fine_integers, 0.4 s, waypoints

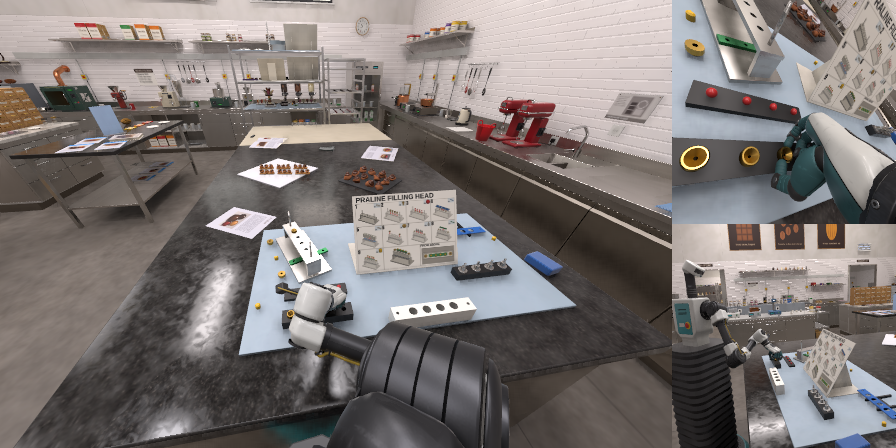R 286 -427 38, 1 0 -100, 18 -98 0, 10, tips 18 29 106, 18 63 107, 6 44 68, -10 40 60, -21 39 55. Base. Head -58 34. Camera 36 -79 666, 43 -70 -57, -85 -53 0
28569,-42699,3846,-31277,-2796,-115,972,1763,2883,10642,1792,6331,10730,633,4380,6806,-967,4015,6032,-2092,3948,5482,0,0,0,-10164,5986

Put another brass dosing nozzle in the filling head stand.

28518,-42710,4880,-31259,-2781,-76,0,1813,3285,10441,1889,5727,10496,633,4381,6457,-969,4069,5770,-2102,4049,5244,9,-7,1,-10156,5985
